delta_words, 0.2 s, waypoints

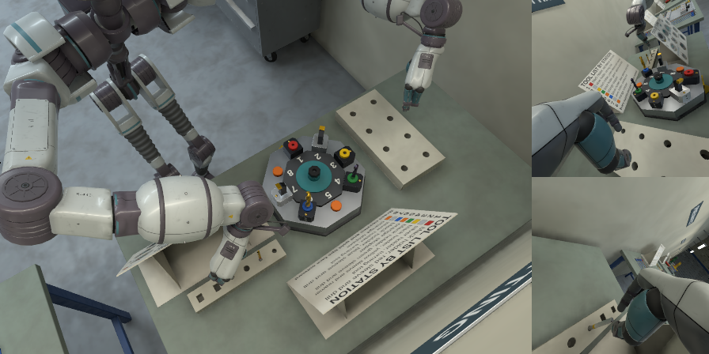R -179 1009 250, -25 97 7, -47 -6 -88, 9, tips 22 37 153, 24 79 155, 9 54 93. L 367 931 738, 0 100 -1, 25 1 97, 24, tips 22 -27 153, 22 -89 155, 8 -54 92. Base. Camera 1164, -6 89 46, 100 7 0

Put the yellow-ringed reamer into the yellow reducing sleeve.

R down 4 tipaway 0 open 1t500500500i500500500m500500500 L right 0t500500500i500500500m500500500 B500500500
